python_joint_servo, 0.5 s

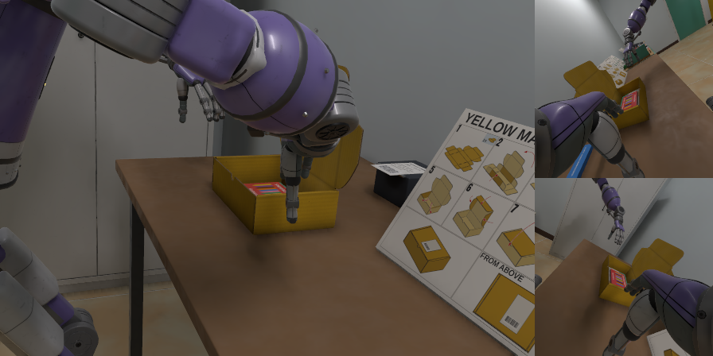R joints 36 86 -36 114 130 -40 -77, 378 -259 892, 8 23 -97, 33 91 24, 96, tips 16 -12 123, 21 105 124, 4 107 125, -12 107 122. L joints 27 87 -27 114 131 -40 -78, 375 263 892, 9 -23 -97, -34 91 -24, 96, tips 15 12 123, 21 -106 124, 4 -106 125, -13 -107 122. Torso joints 437. Base. Camera 16 -987 1172, 39 87 -31, 92 -38 8
right.servo_j([0.623, 1.503, -0.626, 1.981, 2.267, -0.698, -1.340])
right.gripper.move(0.096)
right.move_thumb(0.016, -0.012, 0.123)
right.move_index(0.021, 0.105, 0.124)
right.move_middle(0.004, 0.107, 0.125)
right.move_ring(-0.012, 0.107, 0.122)
left.servo_j([0.465, 1.515, -0.475, 1.987, 2.282, -0.690, -1.353])
left.gripper.move(0.096)
left.move_thumb(0.015, 0.012, 0.123)
left.move_index(0.021, -0.106, 0.124)
left.move_middle(0.004, -0.106, 0.125)
left.move_ring(-0.013, -0.107, 0.122)
torso.move(0.437)
base.move(0.000, 0.000, 0.000)

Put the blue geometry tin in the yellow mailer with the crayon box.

right.servo_j([0.623, 1.503, -0.626, 1.981, 2.268, -0.699, -1.340])
right.move_index(0.021, 0.106, 0.124)
left.servo_j([0.817, 1.236, -0.557, 1.812, 1.721, -0.800, -0.660])
left.gripper.move(0.088)
left.move_thumb(0.015, 0.004, 0.125)
left.move_index(0.021, -0.099, 0.126)
left.move_middle(0.004, -0.100, 0.125)
left.move_ring(-0.013, -0.101, 0.122)
